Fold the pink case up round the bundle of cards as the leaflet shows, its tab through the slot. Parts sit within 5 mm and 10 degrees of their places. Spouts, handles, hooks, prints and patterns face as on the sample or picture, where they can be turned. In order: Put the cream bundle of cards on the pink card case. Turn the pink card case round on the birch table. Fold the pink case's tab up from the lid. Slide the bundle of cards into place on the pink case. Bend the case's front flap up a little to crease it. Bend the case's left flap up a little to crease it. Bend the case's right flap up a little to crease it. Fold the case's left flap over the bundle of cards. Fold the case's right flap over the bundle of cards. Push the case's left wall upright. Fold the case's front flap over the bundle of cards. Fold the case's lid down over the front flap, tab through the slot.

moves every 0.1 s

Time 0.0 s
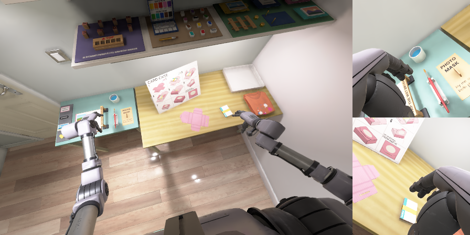C568 R596681312500600500475500597096t515488623i526605624m505606625r484606622l460602603e637601222 L366692314500600500525500403096t515512623i526395624m505394625r484394622l460398603e412641221

hold
B501496502
B503487508
B506474517
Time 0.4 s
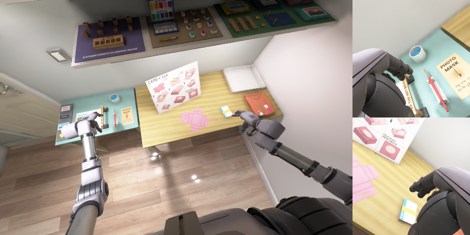C568 R596681313500600500475500597096t515488623i526605624m505606625r484606622l460602603e637601222 L367691314500600500525500403096t515512623i526395624m505394625r484394622l460398603e412641221

B510461525
B513451531
B515444535
B516440538
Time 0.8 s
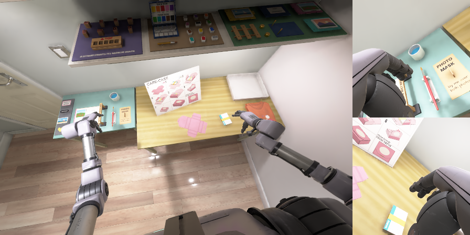C567 R601681318500600500474500597096t515488623i526605624m505606625r484606622l460602603e641601225 L371691318500600500526500403096t515512623i526395624m505394625r484394622l460398603e416641225

B516438539
B515442537
B514447534
B513454530
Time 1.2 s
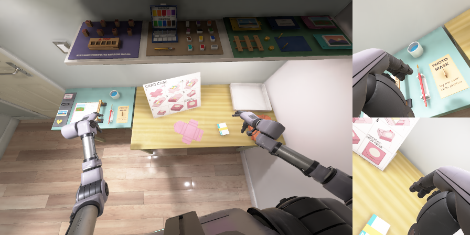C568 R600678312500600500475500597096t515488623i526605624m505606625r484606622l460602603e639598219 L370689313500600500525500403096t515512623i526395624m505394625r484394622l460398603e415638219

B510464523
B506476516
B502490507
hold
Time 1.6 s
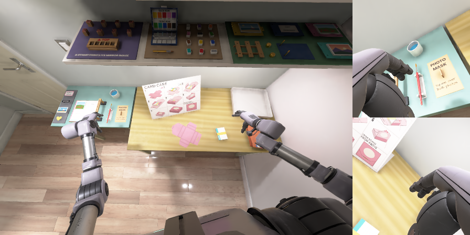C568 R599679312500600500476500597096t515488623i526605624m505606625r484606622l460602603e639599221 L369689316500600500524500403096t515512623i526395624m505394625r484394622l460398603e415639223

hold
hold
hold
hold
R500501500 L500501500
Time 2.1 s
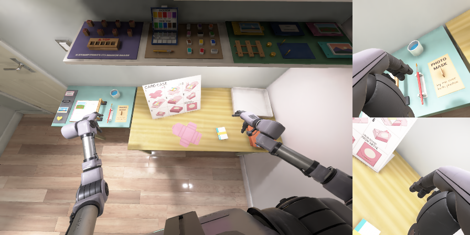C568 R599678317500600500476500597096t515488623i526605624m505606625r484606622l460602603e640597226 L370688321500600500524500403096t515512623i526395624m505394625r484394622l460398603e415637228

R500507500e500507500 L500507500e500507500
R500516500e500516500 L500516500e500516500
R500523500e498526498 L500523500e500521500
R500526500e495533495 L500526500e501522501
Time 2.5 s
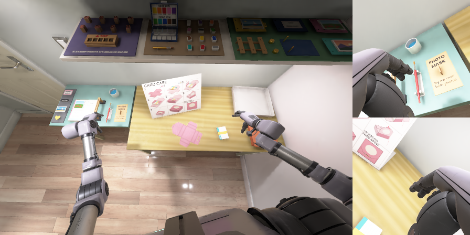C569 R603677310500600500476500597096t515488623i526605624m505606625r484606622l460602603e642598219 L373688314500600500524500403096t515512623i526395624m505394625r484394622l460398603e419637221

R499524500e496530496 L500523500e501521500
R500521500e500521500 L500521500e500521500
R500513501e507504508 L500514500e499520499
hold
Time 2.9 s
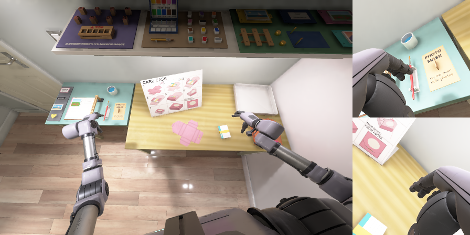C568 R605680311500600500475500597096t515488623i526605624m505606625r484606622l460602603e646600220 L376690313500600500525500403096t515512623i526395624m505394625r484394622l460398603e422639220

L500500500
hold
hold
hold
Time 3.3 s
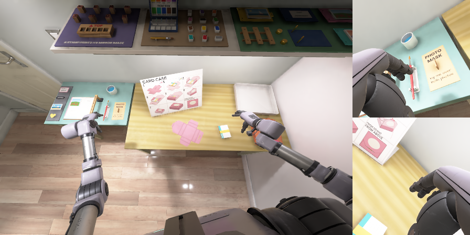C569 R602677307500600500476500597096t515488623i526605624m505606625r484606622l460602603e643597217 L373688311500600500524500403096t515512623i526395624m505394625r484394622l460398603e418637217

R499509499500491500500t500502501i500498501m500498500r500498500l500498501 L519512494496510500500
R498518499500482500500t500505501i500495501m500495500r500495500l501497502 L536522487493519500500
R498524499500476500500t500504501 L540524484493521500500
R498527499500472500500t500503501i500498500m500499500r500496500l501498501 L536520486494520500500
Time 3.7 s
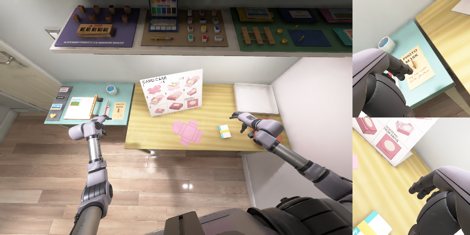C568 R604685311500600500454500589094t515492624i525601626m505602625r484602622l461599605e643605219 L387695308499600492503493400096t515512623i526395624m505394625r484394622l460398603e426641218

R497528499500471500500t500508502i500497501m500499500 L534517487495520500500
R497528499500469500500t500501500i500499500m500498500 L536518485495521499500
R496529499500467500500 L537518484496522499500
R495533499500464500500 L542517482497524498500
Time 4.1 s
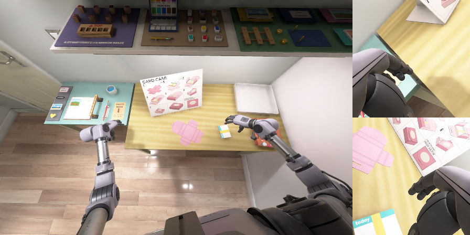C569 R601697307500600500420500560090t515495625i525599626m505601625r484600622l462596606e632617220 L400702299496599487472486405096t515512623i526395624m505394625r484394622l460398603e429643212

R495535499500463500500 L545516481497526497500
R496536499500461500500 L546515479498528496500
R497535500500462500500 L547513479501529495500
R498530499500467499500 L547511478502529495500
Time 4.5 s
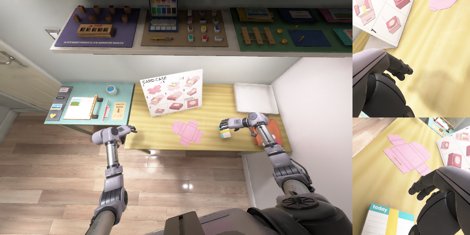C569 R599712306499600500400499509091t515493624i525599625m505600625r484600622l462596606e614632235 L420709291495599487435487425096t515512623i526395624m505394625r484394622l460398603e437647208

R499524499500475499500 L545510478503527495500
R501513500500486499500 L529506486502518496500
R501505500 L510502495
hold
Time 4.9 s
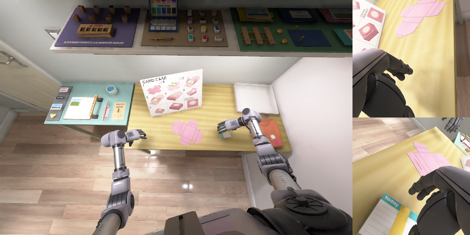C569 R598718306499600500401499485091t515493624i525599625m505600625r484600622l462596606e605634244 L432711285496600492417492445096t515512623i526395624m505394625r484394622l460398603e443648206

R501500500500500499500
L500500500
hold
R501502500 L506501497501503499500
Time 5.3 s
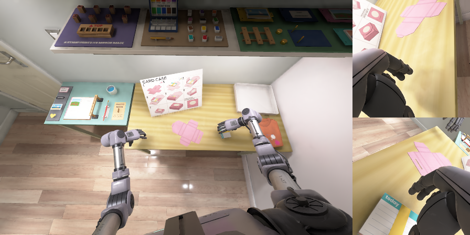C569 R598718306500600500401500485091t515493624i525599625m505600625r484600622l462596606e605635244 L432711285497600491417492445096t515512623i526395624m505394625r484394622l460398603e443648206

R501505500 L517502492503510497500
R501509500500500501500 L526503487504516496500
R501513501 L529502486505518495500
R501514501 L527501488505517495500
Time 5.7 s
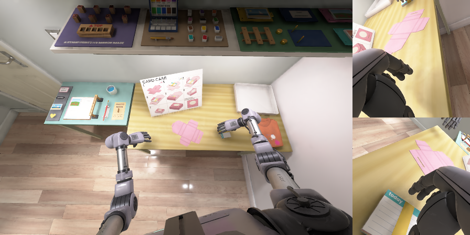C569 R599722306499600500401499485091t515493624i525599625m505600625r484600622l462596606e602635247 L442712280501600497407500462096t515512623i526395624m505394625r484394622l460398603e447649203

R500512501 L520501490504513496500
R500510501 L514500494503509497500
R500508500 L506500497
R499506500
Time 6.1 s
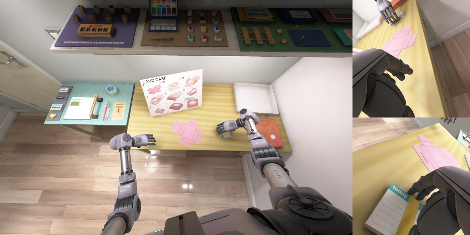C569 R599727307499600500401499485091t515493624i525599625m505600625r484600622l462596606e599634252 L449712278505600502403505476096t515512623i526395624m505394625r484394622l460398603e450650201

hold
hold
R499503499
Rt500501500
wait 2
Rm500499501
L498500499
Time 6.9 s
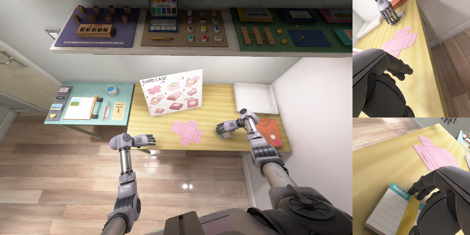C569 R599727307498600500401499485092t515493624i525599625m505600625r484600622l462596606e598634253 L449712278505600501403505475096t515512623i526395624m505394625r484394622l460398603e450650201

hold
Rt499501501m500499502 L499500500
hold
Rt500503501i500499500m500497501r500499500l500498501
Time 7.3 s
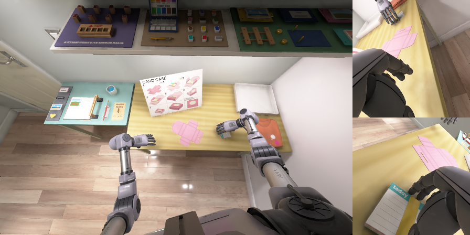C569 R599727307498600500401498485091t515493625i525599625m505600625r484600622l461596606e598634253 L448712278505600501403505475096t515512623i526395624m505394625r484394622l460398603e450650201

R499502499500500499500t500506500i500495500m500494500r500495500l501495502
R499500499t500509500i499492500m500491500r501492500l502493503
R500499499t500510500i499490500m500488500r501490500l502491502
Rt500510500i500496500m500490500r501490500
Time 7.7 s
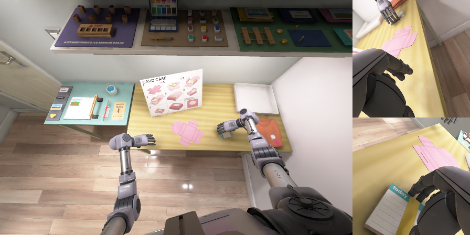C569 R599726306499600500401499485076t515501625i525591626m505592625r485592622l463589609e599634251 L448712278505600501403505475096t515512623i526395624m505394625r484394622l460398603e450650201

Rt500503500i500496500m500496500r500495500
Ri500499500m500501500r500501500
R499499500t500508501i500496501m500499500r500499500
R499490501t500515500i500494500m500498499
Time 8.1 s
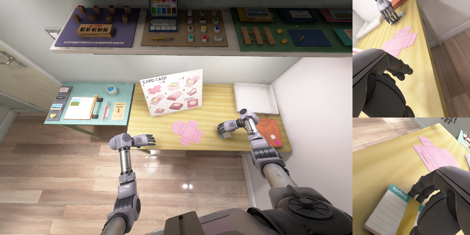C569 R599726306499600500401499485073t515502625i524590626m505590626r485590622l464585609e599634251 L448712278505600501403505475096t515512623i526395624m505394625r484394622l460398603e450650202

R496479500i500493500m500496499
R480477500500504500500
R462482499500509500500t501514500i499492500m500495500l500499500
R449489498500512501500
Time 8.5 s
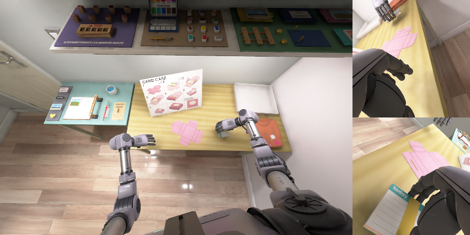C569 R590718306500600500400500491072t515503624i524589625m505590625r485590622l464585609e603637240 L448712278505600501403505475096t515512623i526395624m505394625r484394622l460398603e450650202

R447494498500513501500
R447497499500514500500m500496500
R448499500501514500500
R448500499501513500500
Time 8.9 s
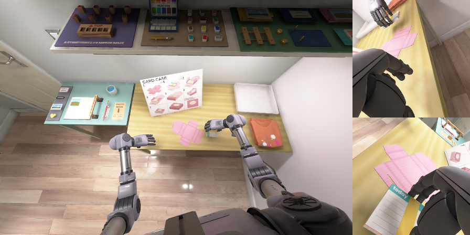C569 R568716306500600501401500511071t515503624i524589625m505590625r485590622l464584609e594644230 L448712278505600501403505475096t515512623i526395624m505394625r484394622l460398603e450650202

R447500499500514501500
R447501499500514501500
R448502499500514500500
R448503499500513500500
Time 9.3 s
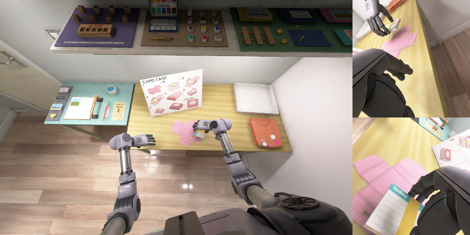C569 R545717305499600501405499531071t515503624i524589625m505590625r485590622l464584609e576650223 L448712278505600501403505475096t515512623i526395624m505394625r484394622l460398603e450650202

R449505499501513500500
R462511500501509500500
R477516499500505500500
R491512500
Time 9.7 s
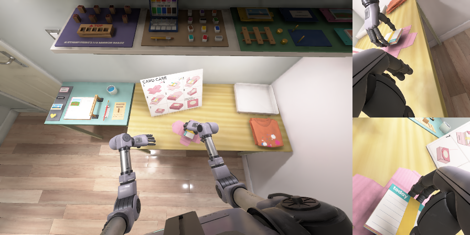C569 R531721309499600501410499544071t515503625i524589625m505590625r485590622l464584609e563651224 L451713280505600501403505475096t515512623i526395624m505394625r484394622l460398603e454650204

hold
hold
hold
R500504500
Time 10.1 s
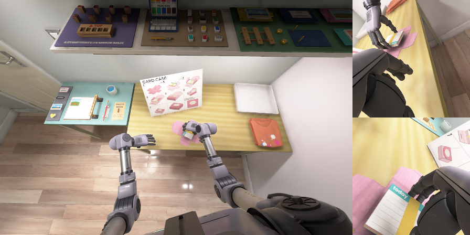C569 R528722305499600501410499544071t515503624i524589625m505590625r485590622l464584609e559651220 L448712278505600501403505475096t515512623i526395624m505394625r484394622l460398603e450650202

R500508500
R500509501
R500508501
hold
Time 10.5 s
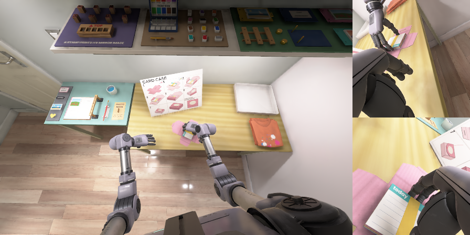C569 R528726305499600501410499544071t515503624i524589625m505590625r485590622l464584609e559650222 L448712278505600501403505475096t515512623i526395624m505394625r484394622l460398603e450650202

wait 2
Rt501510500i500495500m500497500
Rt500503500i500498500m500499500r500499500
Rt500499500i500501500m500501500r500501500
Rl500501500
Ri500501500m500501500r500502500l500502500
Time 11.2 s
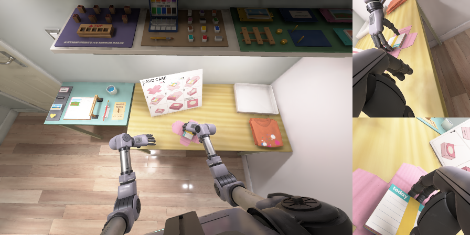C569 R528726305499600501410499544075t515501624i525591625m505591625r485591622l464586609e559650222 L448712278505600501403505475096t515512623i526395624m505394625r484394622l460398603e450650202

Rt500499500i500501500m500501500
Rt500497500i500503500m500503500r500503500l499503500
Rt500493500i501507500m500507500r499507500l499504500
Rt500492500i501507500m500509500r499509500l498508498
Rt500495500i501507500l498509497
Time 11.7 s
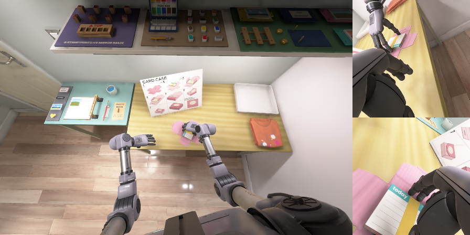C569 R528726305499600501410499544090t515493624i525598625m505599625r485599622l462593608e559650222 L448712278505600501403505475096t515512623i526395624m505394625r484394622l460398603e450650202

Rl498508497
hold
hold
hold
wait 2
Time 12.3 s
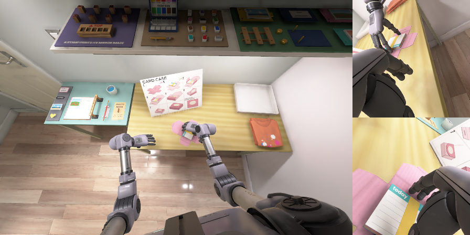C569 R528726305499600501410499544093t515493624i525601625m505601625r484601622l461599605e559650222 L448712278505600501403505475096t515512623i526395624m505394625r484394622l460398603e450650202

R500498500
R500492500500499500500
R500484500500496500500
R498475499500485501500
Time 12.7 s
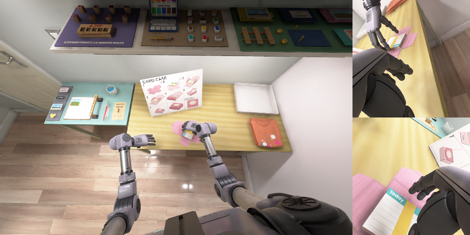C569 R528721305499600501408499540093t515493624i525601625m505601625r484601622l461599605e559651221 L448712278505600501403505475096t515512623i526395624m505394625r484394622l460398603e450650202

R495472498500474502500
R487484496500468502500
R479501493500468502500
R478510492499472502500
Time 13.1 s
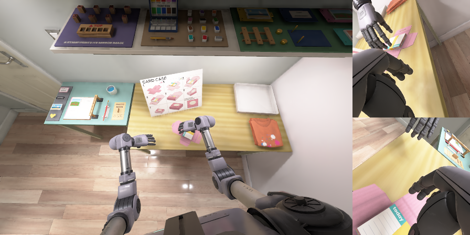C569 R521717303496600501400496496093t515493624i525601625m505601625r484601622l461599605e557650229 L448712278505600501403505475096t515512623i526395624m505394625r484394622l460398603e450650201

R483511493499479502500
R492506497499489501500
hold
R500500500500500500500
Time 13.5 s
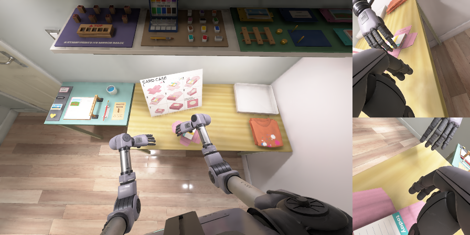C569 R518719302495600499402495481093t515493624i525601625m505601625r484601622l461599605e553648235 L448712278505600501403505475096t515512623i526395624m505394625r484394622l460398603e450650201

hold
Rt501500500
Rt518508502i501507497m500504500r500501500
Rt547537495i502520491m500514498r499509498l500502499
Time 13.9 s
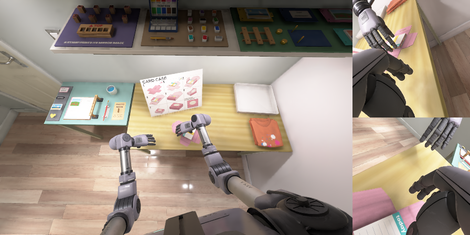C569 R518719302495600499402495482093t525496626i526605624m505603625r484602622l461599605e553648235 L448712278505600501403505475096t515512623i526395624m505394625r484394622l460398603e450650202

Rt558566478i503531483m500533491r498524492l498509495
Rt538585459i504534475m500543481r497532485l496516488
Rt498579454m500532483r497531480l496516487
Rt480550469m500519487r498516488l497514486
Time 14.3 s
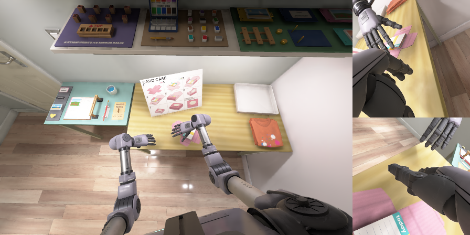C569 R518719302495600499402495482037t572590581i530639602m505647608r481637605l457615593e553648234 L448712278505600501403505475096t515512623i526395624m505394625r484394622l460398603e450650202

Rt485519489i500503496m500506495r499509491l499505495
Rt492503501i500501499m500494505r500502498l499503497
Rt494493510i499492507m500446522r502481513l502493507
Rt487487515i498483513m500400498r507425516l510456516
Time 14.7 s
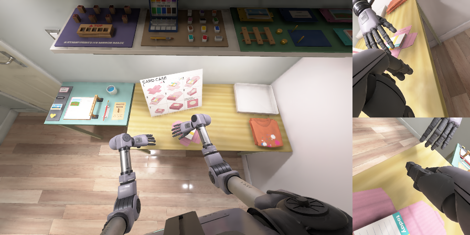C569 R518719302495600499402495482014t557597582i529634607m505619623r481630610l457615593e553648234 L448712278505600501403505475096t515512623i526395624m505394625r484394622l460398603e450650202

Rt479482515i497476516m500403457r509398479l516422495
Rt479486510m500444439r506421444l514428460
Rt485490504r502468444
Ri500499500
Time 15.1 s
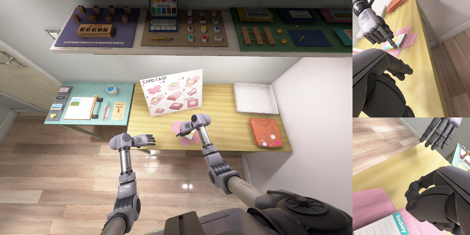C569 R518719302495600499402495482000t534581594i526610623m505540567r489537563l474535561e553648234 L448712278505600501403505475096t515512623i526395624m505394625r484394622l460398603e450650202

Rt497497501i500499500m500500496r500502493l500500493
Rt499499499i500502499m500500498r500501497l500501495
Rt499499500 Lt517491502i501493497m500497500
Ri500504498 Lt548461497i502480490m500484497r499492498l500498499
